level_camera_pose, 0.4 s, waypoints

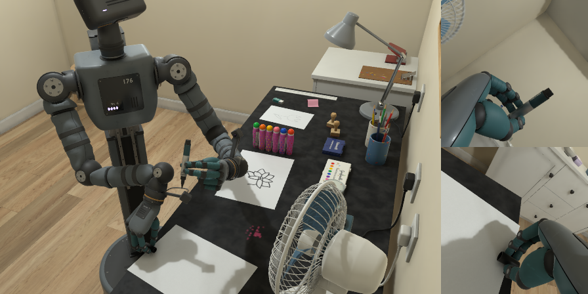R -229 863 789, 0 100 0, -61 0 -80, 11, tips 15 31 124, 24 57 125, 6 58 125, -10 40 59, -21 40 54. L -96 579 788, -90 -31 -31, -41 35 84, 10, tips 15 -34 124, 23 -60 125, 6 -59 125, -10 -40 63, -21 -38 55. Camera 880, -1 55 83, 100 2 0
R443716447500600500439500420011t500500500i500500500m500500500r500500500l500500500 L476645447410469469459535584010t500500500i500500500m500500500r500500500l500500500

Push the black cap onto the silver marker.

R443715447500600500439500420000t502525491i498489495m499488494r499502497l500501498 L476645447410469469459535584000t502480492i499509497m500509496r500500501l501500500
